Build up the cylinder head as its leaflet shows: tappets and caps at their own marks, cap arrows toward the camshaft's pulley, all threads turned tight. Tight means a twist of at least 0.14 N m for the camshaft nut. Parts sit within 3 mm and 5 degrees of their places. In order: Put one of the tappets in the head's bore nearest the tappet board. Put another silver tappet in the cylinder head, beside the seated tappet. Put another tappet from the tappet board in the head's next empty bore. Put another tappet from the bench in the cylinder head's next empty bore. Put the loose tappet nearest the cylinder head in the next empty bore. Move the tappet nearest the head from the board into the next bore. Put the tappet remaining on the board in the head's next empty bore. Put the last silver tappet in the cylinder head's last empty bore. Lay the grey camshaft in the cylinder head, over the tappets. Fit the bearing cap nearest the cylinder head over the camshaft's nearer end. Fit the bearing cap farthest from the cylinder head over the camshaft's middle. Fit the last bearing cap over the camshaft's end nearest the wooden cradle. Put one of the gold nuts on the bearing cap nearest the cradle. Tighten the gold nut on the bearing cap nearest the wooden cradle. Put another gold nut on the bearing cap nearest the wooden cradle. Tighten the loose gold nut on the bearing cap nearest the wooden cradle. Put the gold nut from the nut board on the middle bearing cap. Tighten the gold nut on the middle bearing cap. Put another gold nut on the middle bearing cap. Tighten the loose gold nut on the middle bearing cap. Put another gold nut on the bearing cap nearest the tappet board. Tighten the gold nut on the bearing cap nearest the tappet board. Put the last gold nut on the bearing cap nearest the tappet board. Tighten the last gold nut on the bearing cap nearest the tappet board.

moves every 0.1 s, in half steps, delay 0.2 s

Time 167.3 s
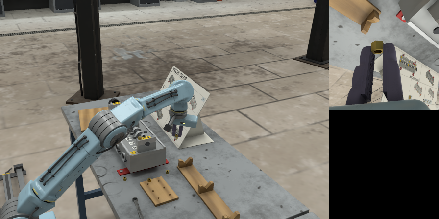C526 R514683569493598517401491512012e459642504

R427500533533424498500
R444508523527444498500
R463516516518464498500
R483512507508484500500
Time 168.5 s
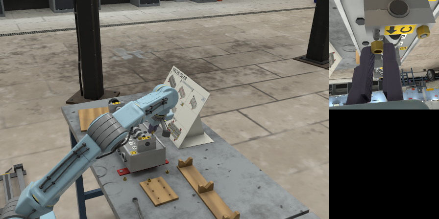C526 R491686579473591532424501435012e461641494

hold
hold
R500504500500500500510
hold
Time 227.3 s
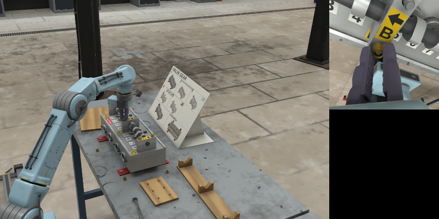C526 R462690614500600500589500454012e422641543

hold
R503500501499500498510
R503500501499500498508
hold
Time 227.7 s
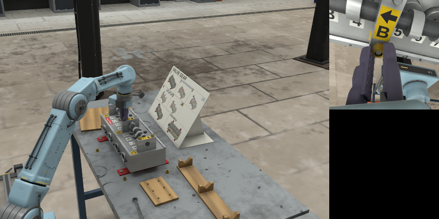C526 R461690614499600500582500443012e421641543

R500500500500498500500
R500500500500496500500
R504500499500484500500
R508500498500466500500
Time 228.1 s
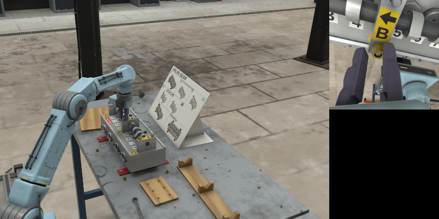C526 R462690614500600500582500443020e421641544

R507500502501436502500
R502500508501410502500
R500500508500400500500
R499500509500396500500
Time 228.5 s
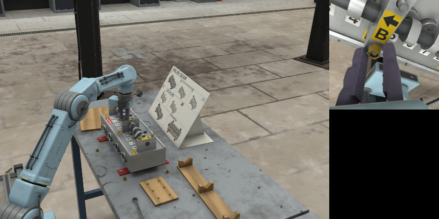C526 R463690614500600500595500467020e423642543

R499500509501398502500
R497502509501396502500
R494500506500398500500
R491500505500396500500
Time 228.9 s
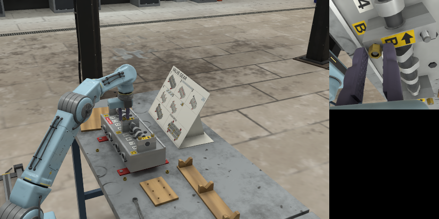C526 R463690616500600500591500542020e426643543

R491500505499394503500
R491500505499392503500
R492500502500392500500
R491500499500392500500e515496487
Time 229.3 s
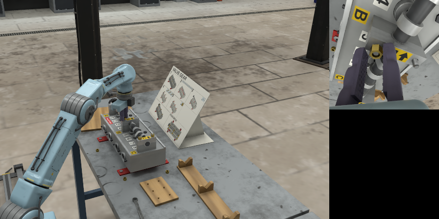C526 R461690617500600500535500594020e428644543

R491500497501390502500e517496486
R492500494501392502500e512496486
R492500494500392500500
R494500494500394500500
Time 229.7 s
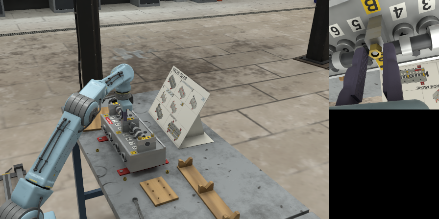C526 R460690617500600500456500590020e431644541

R496500493501396502500
R497500490501396502500
R500500492501398502500
R501500491500398500500
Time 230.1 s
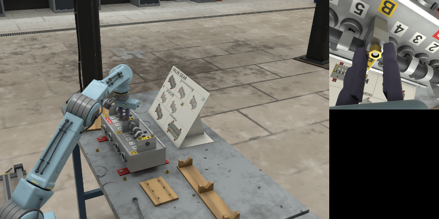C526 R458690615500600500404500529020e433643538

R503500491501396502500
R504498492503398501500
R505500494503398501500
R506500494500398500500e524508490
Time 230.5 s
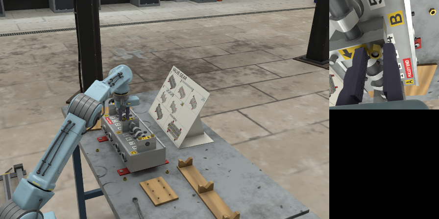C526 R458690613500600500411500454020e436643536

R507500496500404500500e527512492
R508500500501422502500
R506500505501446502500
R504502505500472500500
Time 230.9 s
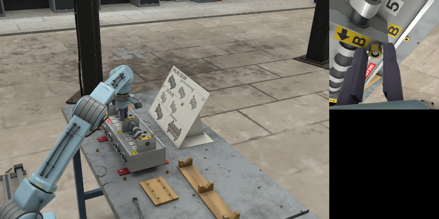C526 R460690612500600500467500406020e440644534

hold
hold
hold
R498500501500500500480
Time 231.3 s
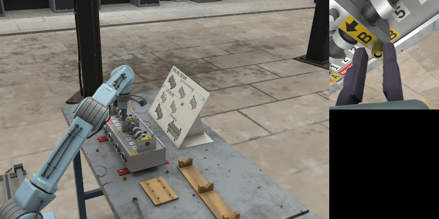C526 R460690613500600500492500400020e441645534

hold
hold
hold
R500500500500502500500
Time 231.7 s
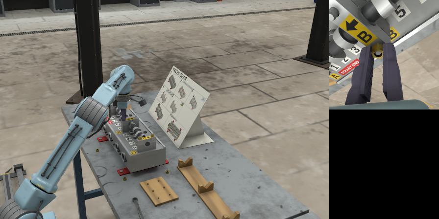C526 R460690613500600500492500400013e441645534

R500498500500516500500
R498500501500534500500
R498500501500562500500e483490505
R496500501500586500500
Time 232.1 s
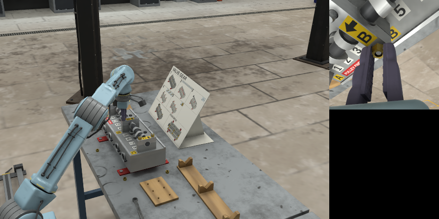C526 R460690613500600500484500401012e441645534

R497500503499598498500
R497500503497602499500
R497500503497604499500
R499500504499604498500
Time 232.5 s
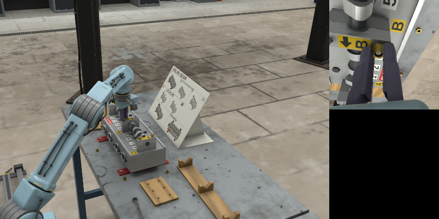C526 R459690614500600500428500431012e437643535

R499500504499604498500
R501500504497602499500
R501500504497604499500
R501500504499604498500
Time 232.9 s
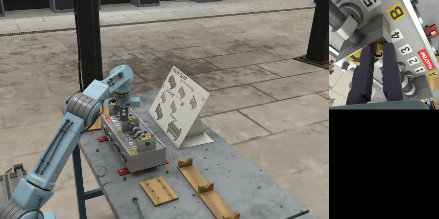C526 R459690615500600501400500502012e434643537

R503500503499602498500
R503500503498602501500e494504508
R505500503498602501500
R504500501499602498500
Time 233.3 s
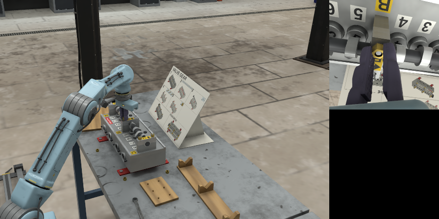C526 R459690616500600500431500572012e431643540

R504500501499604498500
R504500499497602499500
R506500498498604501500
R506500498500604500500
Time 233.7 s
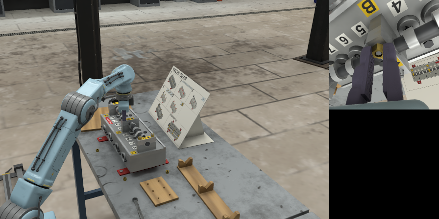C526 R461690616500600500502500600012e429643541

R505500496499604498500
R503500497499602498500e492498502
R503500497499602498500
R503498495500602500500
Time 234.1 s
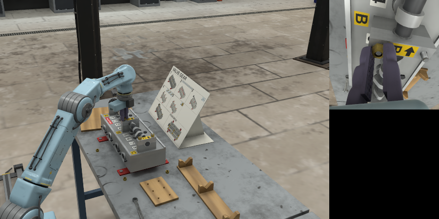C526 R462690616500600500572500570012e426643543

R503498495499602498500
R501498496499604498500
R501498496499602498500
R501498496501586497500
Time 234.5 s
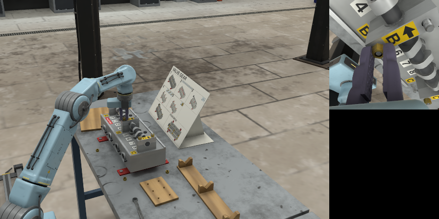C526 R462690615500600499600500499012e423642544

R501498497501564497500
R502498499499536498500
R502498499
hold
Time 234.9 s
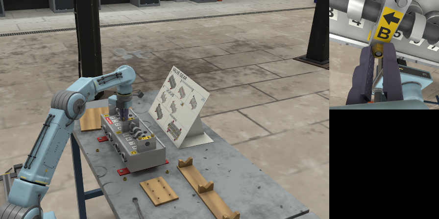C526 R461690614500600500584500445012e420641544

R502498499502500499500
hold
hold
R502498499500500500510
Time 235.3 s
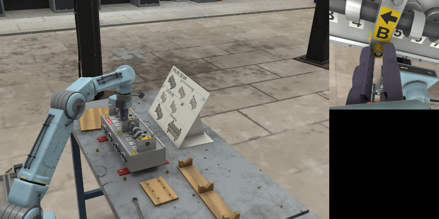C526 R461690614500600500582500443012e419641544

R502498499500500500508
hold
hold
hold
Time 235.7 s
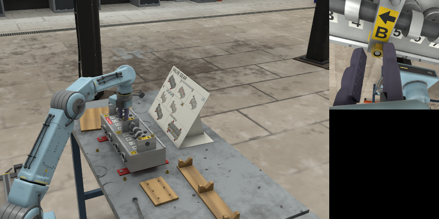C526 R462690614500600500582500443021e420641544

R502500499500488500500
R506500500500470500500
R507500502500446500500
R504502505500418500500
